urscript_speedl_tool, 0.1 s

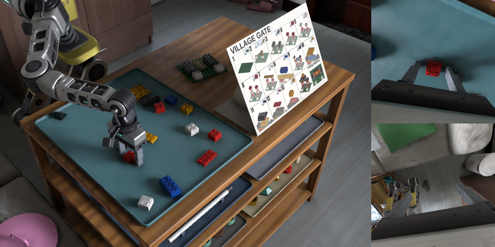R -1041 739 1525, 0 100 0, -70 0 71, 110. L -181 892 840, 0 100 0, -77 0 64, 62. Base. Camera 1691, -1 67 74, 100 2 0

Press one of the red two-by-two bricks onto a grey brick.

speedl(in_tool([0.000, 0.000, 0.000, 0.00, 0.00, 0.00]), a=5) # right
rq_move(0) # right
speedl(in_tool([0.000, 0.000, 0.000, -0.02, 0.03, 0.00]), a=5) # left
rq_move(110) # left
set_base([0.000, 0.000, 0.00])
